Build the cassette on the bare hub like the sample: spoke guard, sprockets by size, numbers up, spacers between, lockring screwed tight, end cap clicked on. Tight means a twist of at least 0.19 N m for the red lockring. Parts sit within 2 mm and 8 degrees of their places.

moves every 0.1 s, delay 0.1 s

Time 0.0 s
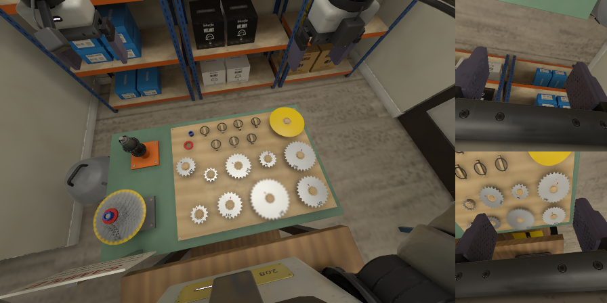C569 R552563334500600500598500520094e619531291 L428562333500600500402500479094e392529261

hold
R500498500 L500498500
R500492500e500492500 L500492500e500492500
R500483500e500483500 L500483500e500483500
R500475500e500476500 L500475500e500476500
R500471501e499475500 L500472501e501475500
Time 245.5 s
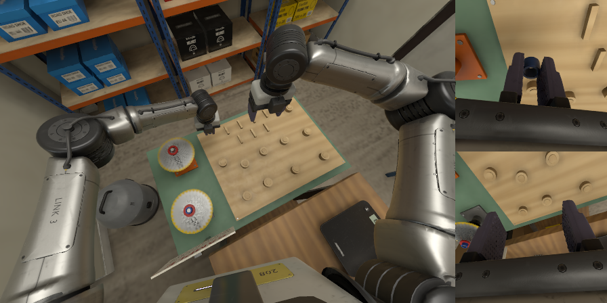C569 R529595321500600500597500523069e608564305 L480646334500600500598500520020e422575286

L473454476
L470458473
L466468468
L462479465
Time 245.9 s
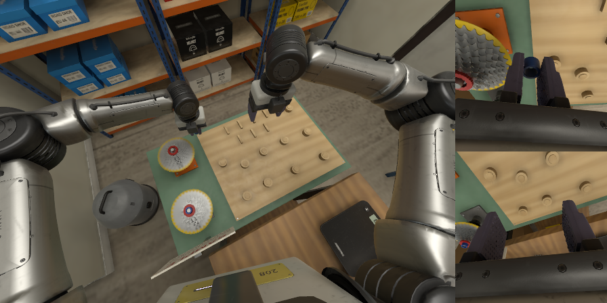C569 R529595321500600500597500523069e608564305 L469629323500600501598500520020e406561279

L460493463e459490470
L460502464
L469509472
L480510482
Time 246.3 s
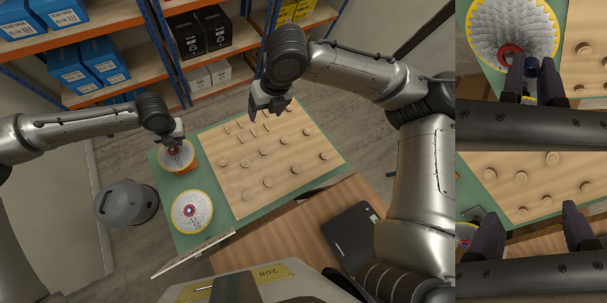C569 R529595321500600500597500524069e608564305 L453626309500600500598500520020e389557267

L491508491
hold
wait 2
L499502501
L499503501
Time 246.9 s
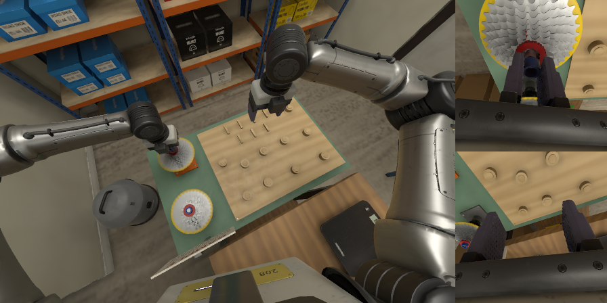C569 R529595321500600500597500523069e608564305 L450628305500600500598500520020e384558262

L499505500
L499505500
L500507500
L500507500
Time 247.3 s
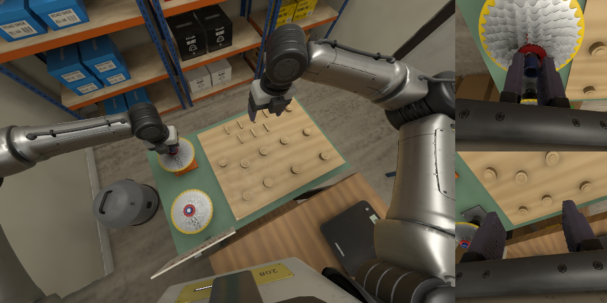C569 R529595321500600500597500523069e608564305 L449630305500600500598500520020e384559262

L500507500
L500506500
L500506500
L500507500
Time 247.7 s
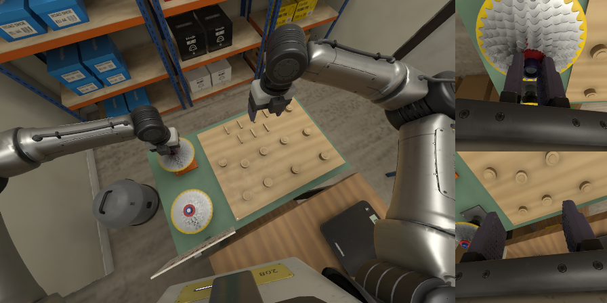C569 R529595321500600500597500523069e608564305 L449632305500600500598500520020e384561263

hold
hold
hold
L499504500
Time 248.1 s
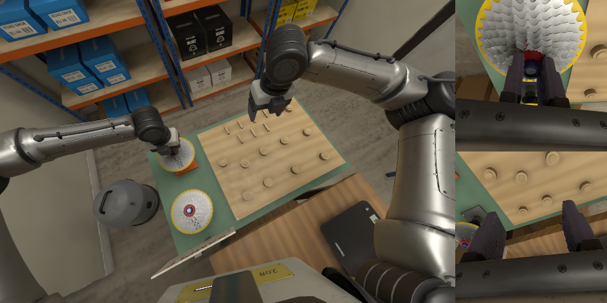C569 R529595321500600500597500524069e608564305 L449633305500600500598500520020e384561263

L499501500
L499499500
L500497500
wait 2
L500498500
L499499500500500500516
hold
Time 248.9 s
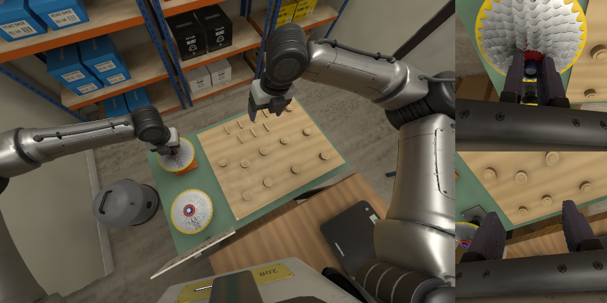C569 R529595321500600500597500523069e608564305 L449633305500600500598500520020e384561263

hold
hold
hold
hold
L501499500500500500507
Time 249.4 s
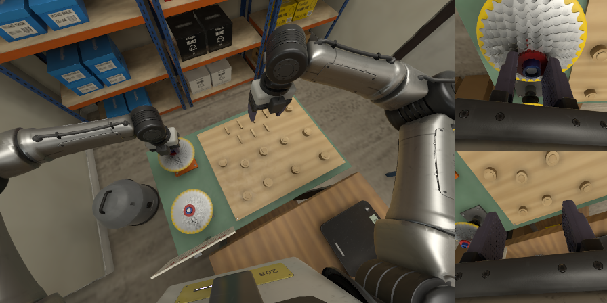C569 R529595321500600500597500523069e608564305 L449633305500600500598500520036e384561263

L501492500
L500483500500500500513
L499472500e499482497
L499465500500500501518
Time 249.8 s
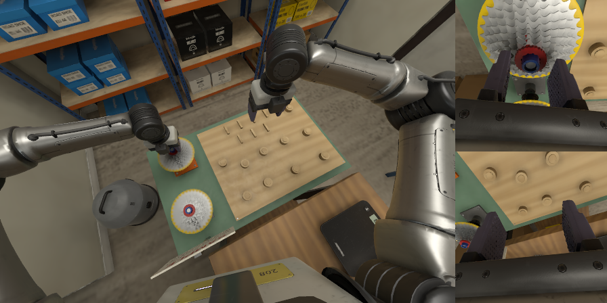C569 R529595321500600500597500523069e608564305 L449629305500600500598500520051e384559262

L500460500
L500461500500500500512
L500468500
L501477500
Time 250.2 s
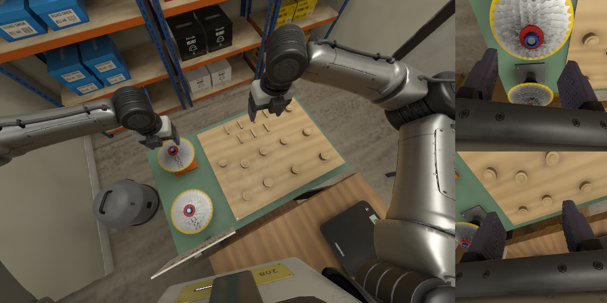C569 R529595321500600500597500523069e608564305 L449614305500600500598500520076e383551260

L501488500
L500495500
hold
L500500500
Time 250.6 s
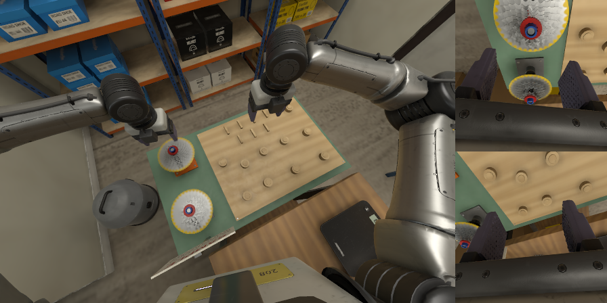C569 R529595321500600500597500523069e608564305 L449608305500600500598500520076e383548259

hold
hold
hold
hold
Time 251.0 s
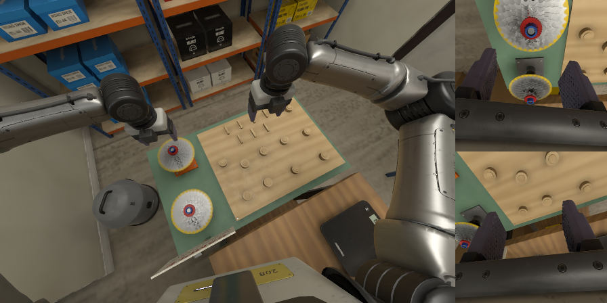C569 R529595321500600500597500523069e608564305 L449608305500600500598500520076e383548259

hold
hold
hold
hold
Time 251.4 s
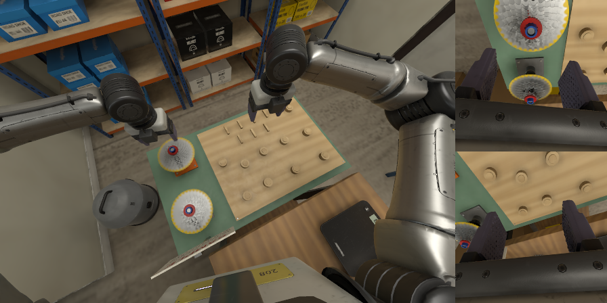C569 R529595321500600500597500523069e608564305 L449608305500600500598500520076e383548259

done
